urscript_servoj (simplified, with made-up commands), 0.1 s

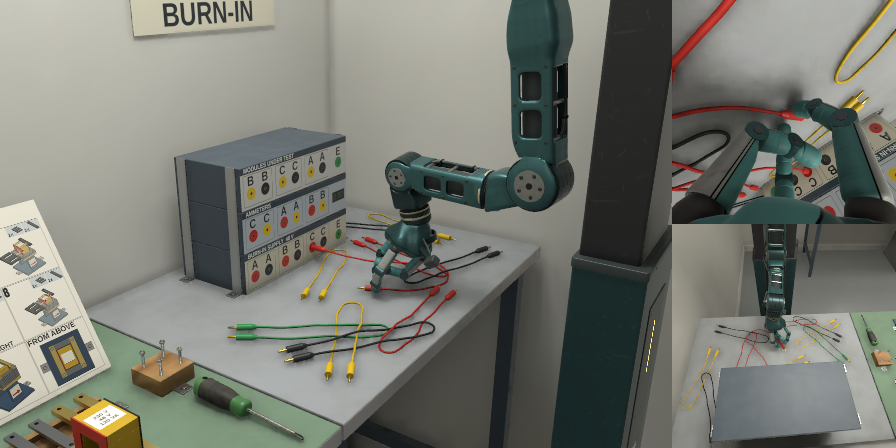R joints 3 -14 106 -7 -102 -33, 328 9 865, 40 22 -89, 78 43 46, 30, tips 0 30 107, 17 10 152, -17 10 153. Torso joints 836. Base. Camera -317 1080 1441, 54 -77 -34, -82 -58 -1
servoj([0.0604, -0.2510, 1.8490, -0.1191, -1.7882, -0.5803])
rq_move(204)
set_thumb([0.000, 0.030, 0.107])
set_index([0.017, 0.010, 0.152])
set_middle([-0.017, 0.010, 0.153])
set_torso([0.836])
set_base([0.000, 0.000, 0.0000])

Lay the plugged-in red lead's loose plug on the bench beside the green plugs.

servoj([0.0594, -0.2497, 1.8361, -0.1193, -1.7764, -0.5773])
rq_move(203)
set_thumb([0.000, 0.030, 0.106])
set_base([0.000, 0.000, -0.0003])
